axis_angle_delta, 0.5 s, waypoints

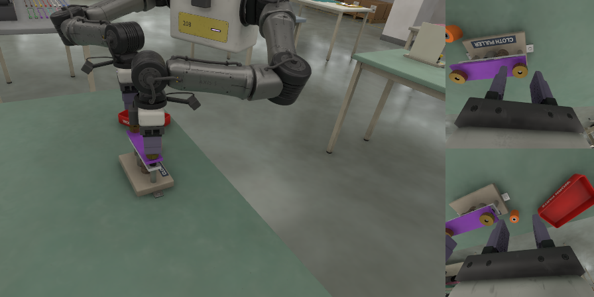R 488 18 158, 0 0 -100, -64 -76 0, 45. L 600 190 142, 0 0 -100, 74 67 0, 45. Base. Camera 1062 594 539, -75 -36 -55, -48 87 9

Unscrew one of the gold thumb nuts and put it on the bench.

right position: 0.0 0.0 0.0
left position: 0.0 0.0 -2.8; rotation: -0.10 -0.98 -0.18 0.1
base: 0.0 0.0 0.0
